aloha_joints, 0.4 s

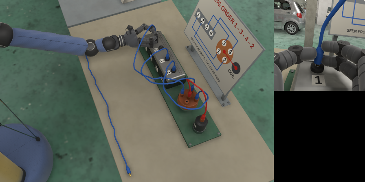R joints 28 -4 94 85 -20 2 57, 464 -984 128, 30 -95 2, -95 -30 7, 7, tips 0 -16 157, 15 12 159, -15 15 159. Torso joints 930. Base. Camera -581 -921 1251, 52 2 -85, 3 -100 -1
[0.487, -0.075, 1.645, 1.483, -0.352, 0.031, 0.989, 0.05, 0.000, -0.016, 0.157, 0.015, 0.012, 0.159, -0.015, 0.015, 0.159, 0.930, 0.000, 0.000, 0.000]

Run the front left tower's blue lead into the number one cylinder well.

[0.486, -0.074, 1.645, 1.478, -0.352, 0.034, 0.989, 0.00, 0.000, -0.002, 0.148, 0.015, 0.000, 0.152, -0.015, 0.001, 0.152, 0.930, 0.000, 0.000, 0.000]
